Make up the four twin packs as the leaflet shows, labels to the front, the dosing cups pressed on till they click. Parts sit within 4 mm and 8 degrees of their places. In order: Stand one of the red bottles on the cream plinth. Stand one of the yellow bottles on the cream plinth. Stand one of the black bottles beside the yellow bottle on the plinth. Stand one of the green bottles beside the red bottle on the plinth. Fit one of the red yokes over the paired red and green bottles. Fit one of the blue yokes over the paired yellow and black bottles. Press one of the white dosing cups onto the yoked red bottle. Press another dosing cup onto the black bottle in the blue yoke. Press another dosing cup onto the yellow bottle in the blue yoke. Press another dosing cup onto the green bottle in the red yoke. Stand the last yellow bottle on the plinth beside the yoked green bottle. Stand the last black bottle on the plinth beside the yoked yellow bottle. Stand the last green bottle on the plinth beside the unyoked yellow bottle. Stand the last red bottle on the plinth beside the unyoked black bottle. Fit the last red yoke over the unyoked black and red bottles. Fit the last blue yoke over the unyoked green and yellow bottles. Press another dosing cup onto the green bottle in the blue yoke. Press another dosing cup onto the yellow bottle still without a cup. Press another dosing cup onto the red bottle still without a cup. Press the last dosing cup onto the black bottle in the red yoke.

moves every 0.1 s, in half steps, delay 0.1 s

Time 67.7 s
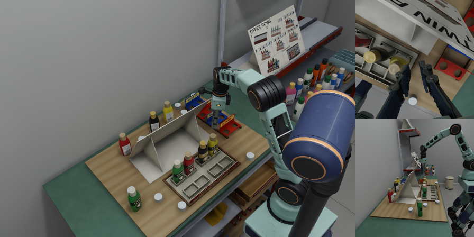C546 R532769504491600500505500600022e561663427

R560540590503432493500
R549538583506438494500
R541536574506446494500
R529534558505458497500
R519530542503468498500
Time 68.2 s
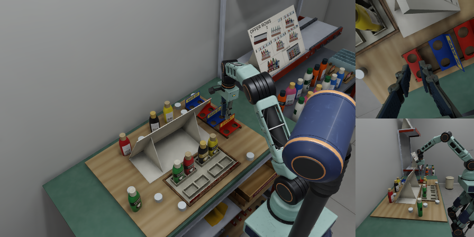C546 R547779527498600499448500586022e562675448

R511524526503480498500
R504516514503488498500
R501508506
R501500502501500502500
hold
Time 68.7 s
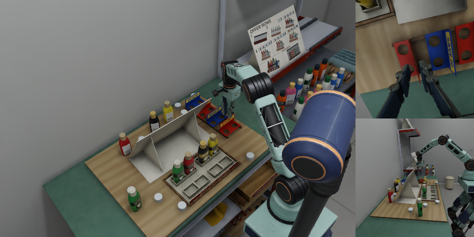C546 R550785534500600500433500575022e562680454

R499500498
R497510499
R497524499
R500536500
R500542500
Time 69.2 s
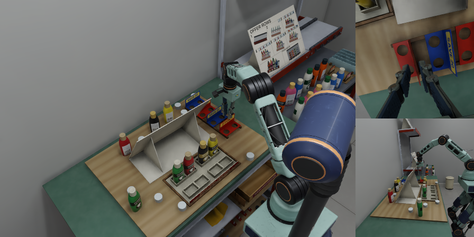C546 R550787534499600500434499575022e562681455

R500538500
R500530500e490512506
R502520499
hold
hold
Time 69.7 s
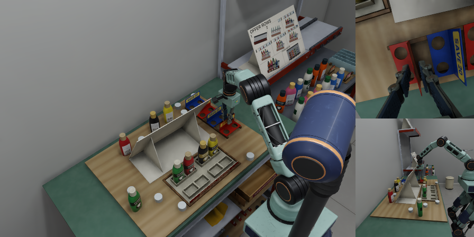C546 R550796534499600500434500575022e561684457

R500500500
hold
R500500500500500500478
hold
hold
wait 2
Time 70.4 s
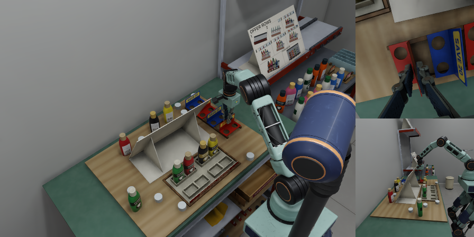C546 R551796534499600500434499575005e561684457

hold
R499486498
R498460497
R492434484
R486418462
